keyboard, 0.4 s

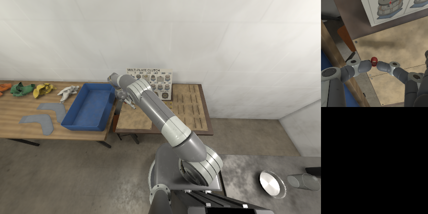R -332 826 593, 0 100 1, 93 1 -37, 9, tips 0 -18 158, 30 114 165, 0 15 160, -30 115 165. Camera 874, 0 84 55, 100 0 0

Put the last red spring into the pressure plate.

> d69 r71 s27 e4 x9 index 0 -9 5 ring 0 -9 5
